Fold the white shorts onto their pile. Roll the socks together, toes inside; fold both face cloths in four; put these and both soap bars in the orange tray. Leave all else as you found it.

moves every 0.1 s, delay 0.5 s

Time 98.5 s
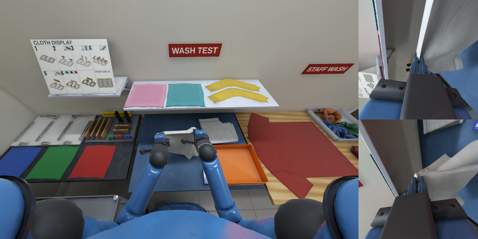C550 R521652355491553584505585447007e552657239 L470652350491553584506585448004e438657239 E500550

hold
hold
hold
hold
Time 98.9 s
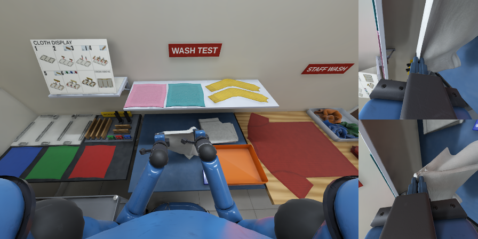C550 R521652355491553584505585447007e551657239 L470652350491553584506585448004e438657239 E500550

hold
hold
hold
hold
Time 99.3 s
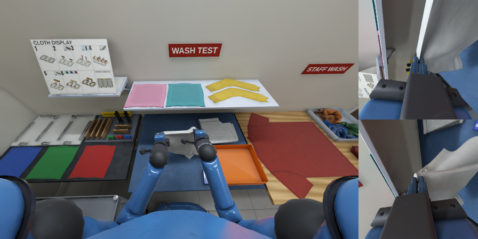C550 R521652355491553584505585447007e551657239 L470652350491553584506585448004e438657239 E500550

hold
hold
hold
hold
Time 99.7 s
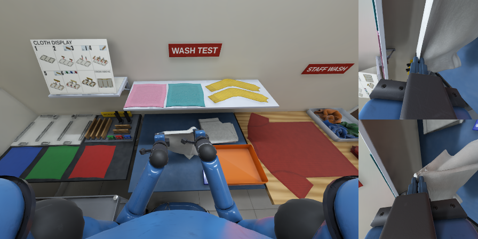C550 R521652355491553584505585447007e551657239 L470652350491553584506585448004e438657239 E500550

hold
hold
hold
hold
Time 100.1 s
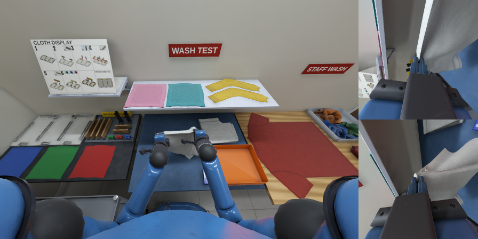C550 R521652355491553584505585447007e551657239 L470652350491553584506585448004e438657239 E500550

hold
hold
hold
hold
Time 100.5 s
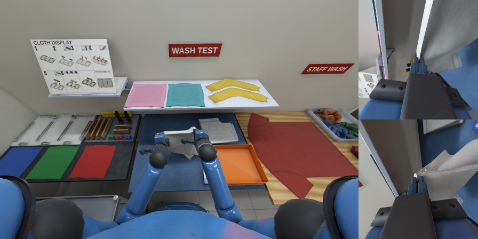C550 R521652355491553584505585447007e551657239 L470652350491553584506585448004e438657239 E500550

hold
hold
hold
hold
R499495498501500499500 L499501499501500498500
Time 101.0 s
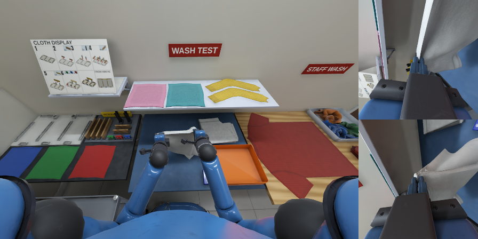C550 R521652355491553584505585447007e551657239 L470652350491553584506585448004e438657239 E500550

R498490496502500497500 L499502498502500496500
R496486495503500494500 L500503496503500493500
R495483494504500493500 L500504495504500491500
R494480494504500493500 L500505495504500490500
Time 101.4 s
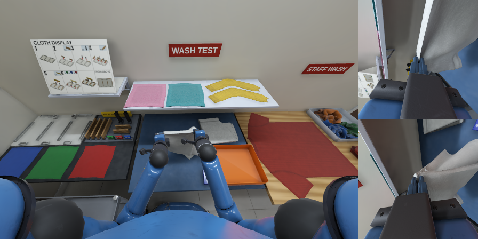C550 R521652355491553584505585447007e551657239 L470652350491553584506585448004e438657239 E500550

R494480494504499492500 L501505495504500489500
R494480494504499491500 L501505496504500488500
R494481494504500491500 L502506496504500488500
R495481494504500491500 L503506496504499488500
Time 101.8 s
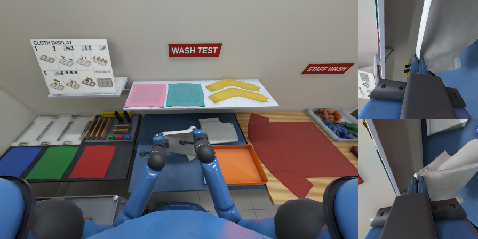C550 R519648354495551586511586450007e551657240 L470654349495551586513586450004e436657236 E500550

R495482494504499492500 L505505495504499488500
R495482494504499492500 L508506495504499488500
R495483495503499491500 L510506496504499489500
R496485495503499492500 L510505497503499489500
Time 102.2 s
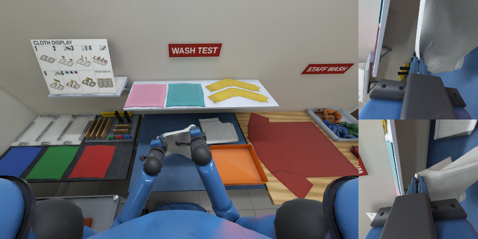C550 R517639351500546589523586455007e551657242 L470656347504546589528585455004e433655229 E500550

R496487496503500493500 L510505497503499490500
R497489497503500494500 L509504498502499492500
R498492498502499496500 L507503498502500494500
R500496498501499498500 L503501499501500497500
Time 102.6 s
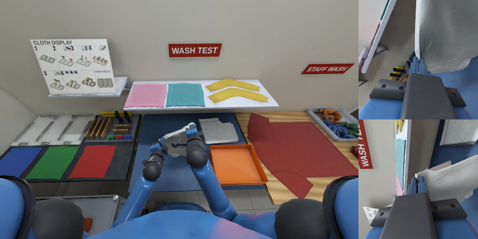C550 R514632349505541591535585460007e549657245 L473659345510539592544581461004e430654223 E500550

R500498499 L501500499
hold
hold
hold
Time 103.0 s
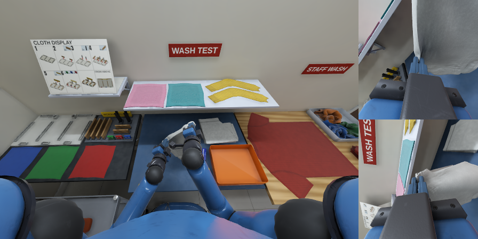C550 R513627347509537593544582463007e547657247 L477661344514534593556575465004e428653222 E500550

hold
L499500500500500500529
hold
hold
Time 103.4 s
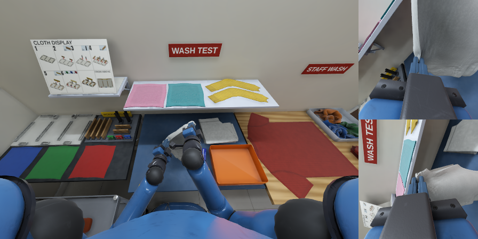C550 R513626347508536593545581464007e547657247 L478661344514533593557574465004e427653222 E500550

hold
hold
hold
L500499499500500500506
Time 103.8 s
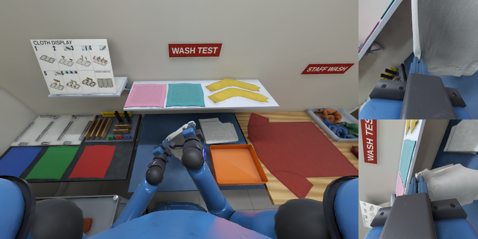C550 R513626347508537593545581464007e547657247 L478661344515533593557574465004e427653222 E500550

L498498497499501499500
L494497494497502497511
L490495491494504495500
L488493488493506493508
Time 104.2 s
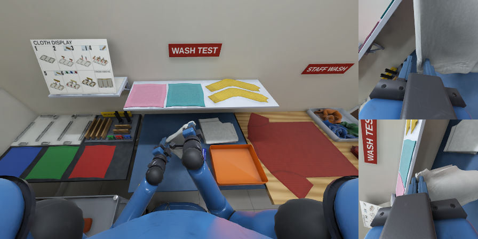C550 R513626347508536593545581464007e547657247 L478661344514533593557574465033e427653222 E500550

L487494489492507492500
L487496493491508492504
L489498496491510492500
L491499498491511493504
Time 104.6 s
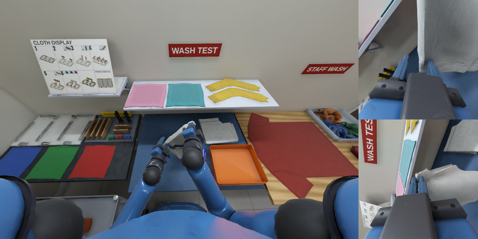C550 R513626347508536593545581464007e547657247 L476660342518536592558571461050e427652219 E500550

L492498499492511493500
L492498499492511493504
L492499498491511493500
L492499498491511493504
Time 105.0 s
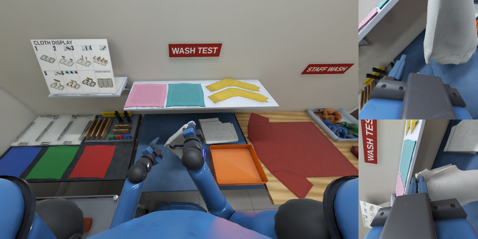C550 R513626347508536593545581464007e547657247 L470658338532545583561558445062e434651213 E500550

L493500499492510493500
L494500500492509494500
L496500500493508495500
L497500500495506496500
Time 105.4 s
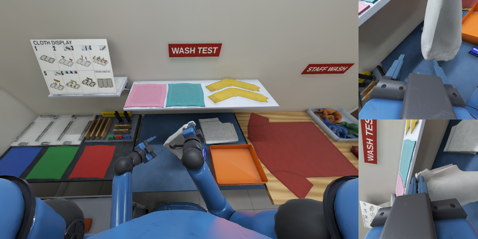C550 R513626347508536593545581464007e547657247 L466658337551550570555543429070e444654219 E500550

L499499499497504498500
L500499499
hold
hold
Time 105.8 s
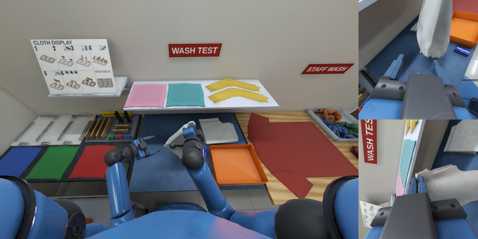C550 R513626347508536593545581464007e547657247 L463658337565552555547529417074e445656232 E500550

hold
hold
hold
hold
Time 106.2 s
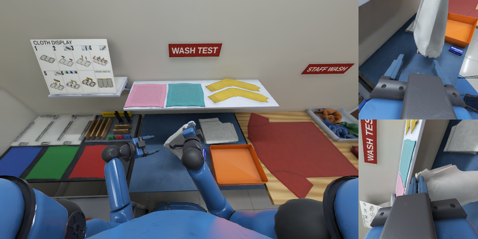C550 R513626347508536593545581464007e547657247 L462658337569552550544524413074e444657237 E500550

hold
hold
hold
hold
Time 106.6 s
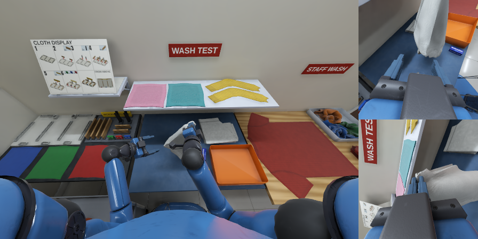C550 R513626347508536593545581464007e547657247 L462658337569552550544524413074e444657237 E500550

hold
hold
hold
hold
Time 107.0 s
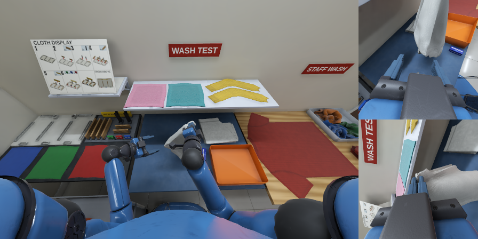C550 R513626347508536593545581464007e547657247 L462658337569552550544524413074e444657237 E500550

hold
hold
hold
hold
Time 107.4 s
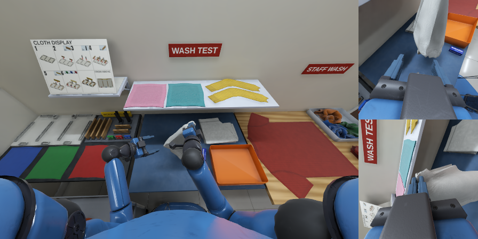C550 R513626347508536593545581464007e547657247 L462658337569552550544524413074e444657237 E500550

hold
hold
hold
hold
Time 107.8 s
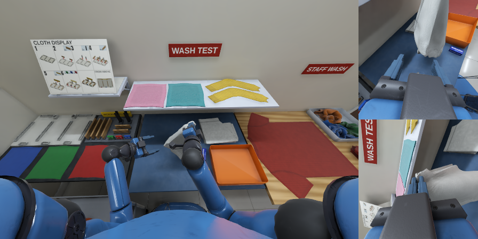C550 R513626347508536593545581464007e547657247 L462658337569552550544524413074e444657237 E500550

hold
hold
hold
hold
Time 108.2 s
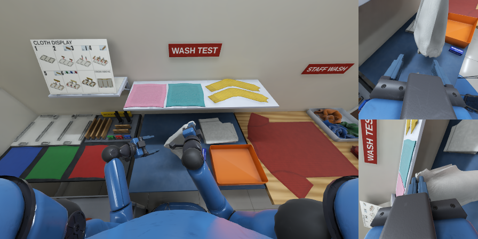C550 R513626347508536593545581464007e547657247 L462658337569552550544524413074e444657237 E500550

hold
hold
hold
hold
L500500500500500500503
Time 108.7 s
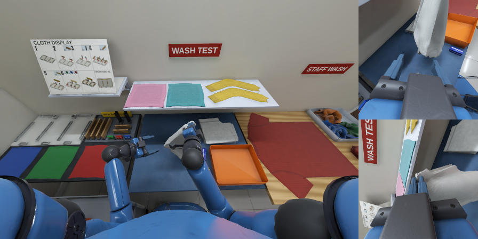C550 R513626347508536593545581464007e547657247 L462658337569552550544524413074e444657237 E500550

R500499499501500499500 L504501502
L509502504499501501507
R500499500500500499500 L514504505498502502500
R500499500500500498500 L517506507498503503505
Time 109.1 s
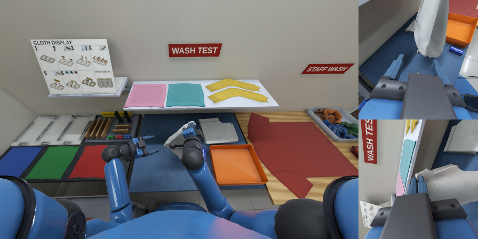C550 R513626347508536593545581464007e547657247 L462658337569552550544524413074e444657237 E500550

R500499500501500498500 L519508508498503503500
R500500500501500498500 L520508508497503503505
R500499499501501498500 L520509507497503504500
R500499499501501498500 L520510506497503504503
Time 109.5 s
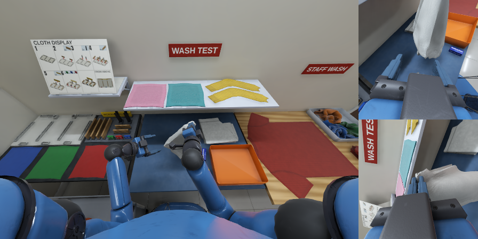C550 R513626347509536593546581464007e547657247 L465658338569554548543524413081e444657238 E500550

R500499500500500498500 L520511504498502502500
R500499500500500497500 L520510504499502501500
R500499499501500496500 L520511503499501499500
R500499499501500495500 L519512503500500496500
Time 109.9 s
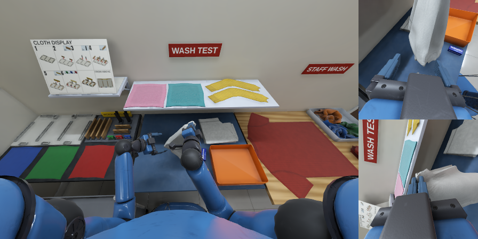C550 R513626347510535593549580464007e547657247 L474662342568559543537522410091e442657242 E500550

R500499500501500494500 L519514503500500495500
R500499500501500494500 L519515502501500495500
R500499499501500494500 L519514502501500495500
R500499499501500494500 L519512502501500494500
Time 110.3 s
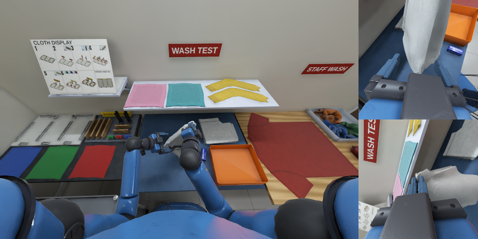C550 R513626347513535593552578464007e547657247 L483667344568562539533521408094e442657246 E500550

R500499500501499495500 L521510502501500493500
R500499500501500495500 L522509502501500492500
R500499499501500494500 L523507503501500491500
R499499499501500494500 L523506502501500490500
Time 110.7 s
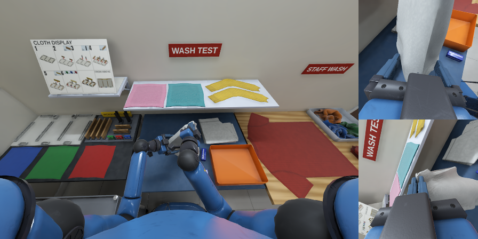C550 R513626347515532593559573465007e547657247 L492674345572557539535518408094e442657245 E500550

R500499500501500494500 L523504502501500489500
R500499500501500494500 L524503502501500489500
R500499500501500495500 L525500502502500489500
R500500500501500495500 L525498501502500488500
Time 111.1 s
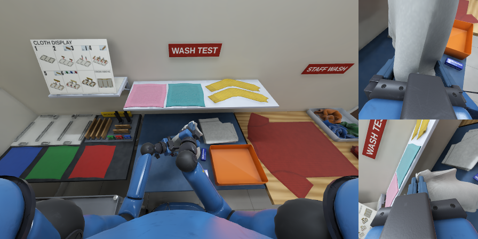C550 R513626347518530594565568466007e547657247 L502678346578548539537515408094e442657244 E500550

R500500499501500495500 L523497501501500488500
R500499499501500496500 L520497500501500489500
L516497500501500491500
R500499499500500498500 L512498500501500494500
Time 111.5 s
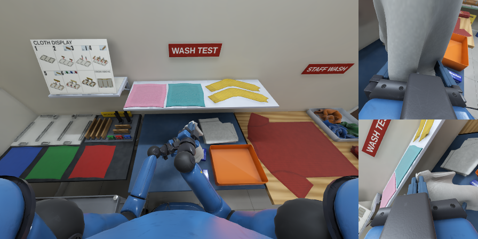C550 R513626347521527594571562466007e547657247 L512680347585534540539510408094e442657246 E500550

L506499500501500497500
hold
hold
hold
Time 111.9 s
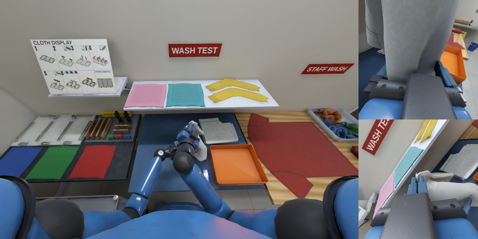C550 R513626347523525594575558467007e547657247 L522679348590518541540505409094e443657249 E500550

hold
hold
hold
hold
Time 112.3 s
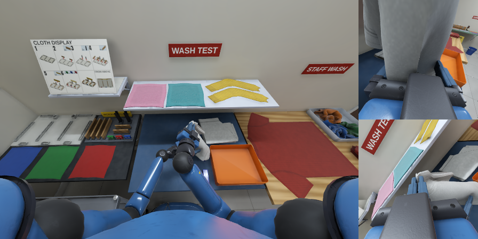C550 R513626347523525594576556466007e547657247 L524679348590513541541504409094e444657250 E500550

hold
hold
hold
hold
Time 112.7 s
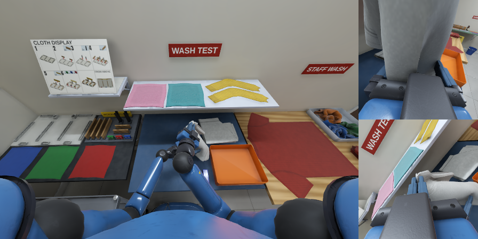C550 R513626347523525594576556466007e547657247 L524679348590513541541504409094e444657250 E500550

hold
hold
hold
hold
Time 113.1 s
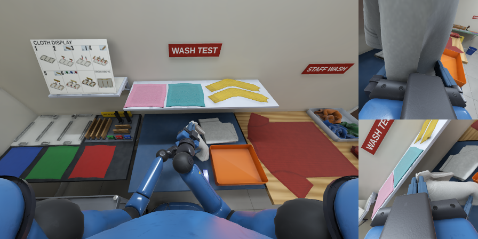C550 R513626347523525594575556466007e547657247 L524679348590513541541504409094e444657250 E500550

hold
hold
L501500499500502500493
L502500499499504500490
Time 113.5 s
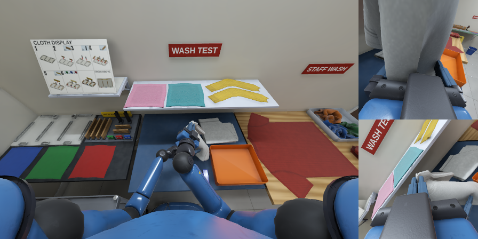C550 R513626347523525594575556466007e547657247 L524679348590513541541504409094e444657250 E500550

L503500499499506500490
L504500498499508500490
L504500498499509500490
L503500498499509500490
L503500498498509500490
L504500497498508500490
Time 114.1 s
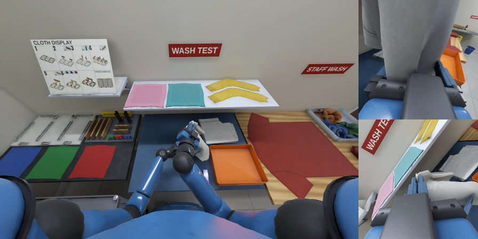C550 R513626347523525594576556466007e547657247 L525679348591514538538504408094e444657251 E500550

L503499498499507500490
L501500499499505500490
L501499500500502500490
L501500499500501500490
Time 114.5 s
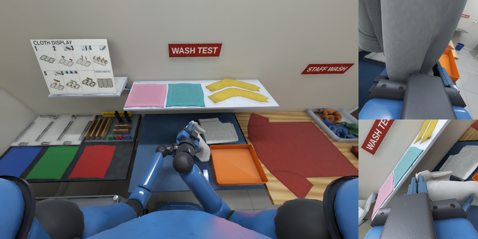C550 R513626347523525594576556466007e547657247 L526679347596514526526503403082e446656257 E500550

L500499499500500500490
L500499499500500500490
L500500499500500500490
L500500500500500500490
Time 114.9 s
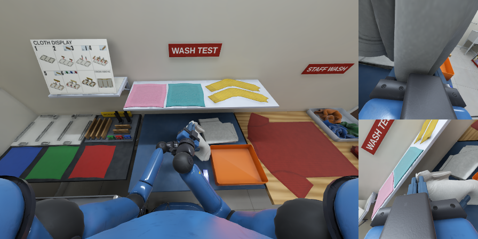C550 R513626347523525594576556466007e547657247 L527679346598514515516500401062e447655262 E500550

L500500500500500500490
L500500500500500500490
L500500500500500500490
L500500500500500500490
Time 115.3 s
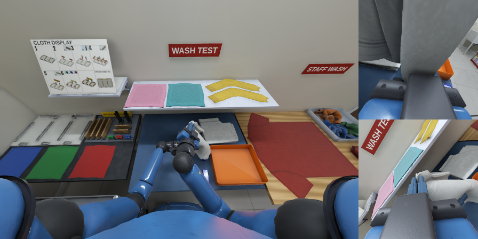C550 R513626347523525594576556466007e547657247 L527679346598514515515500401042e447655262 E500550

L500499499500500500490
L501499499500500500490
L501500500500500500491
L500500500500500500491
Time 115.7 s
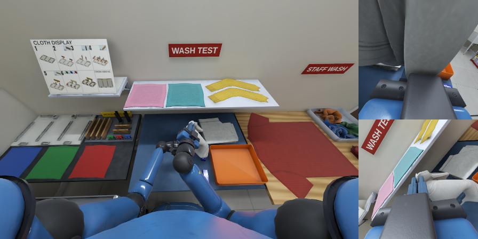C550 R513626347523525594576556466007e547657247 L527679346598514515515500401025e447655262 E500550

L500500500500500500491
hold
hold
hold
